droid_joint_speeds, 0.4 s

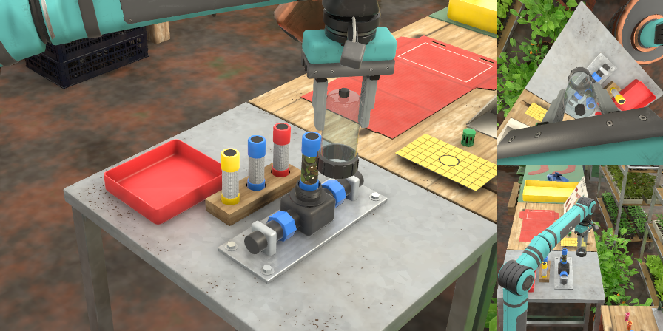R joints 22 0 84 0 97 -88, 602 -220 263, 0 1 -100, -91 42 1, 50. Camera 24 -880 762, 45 70 -55, 84 -54 1

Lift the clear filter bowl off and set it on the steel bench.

[0.08, -0.02, 0.39, -0.01, -0.38, 1.61, 0.64]
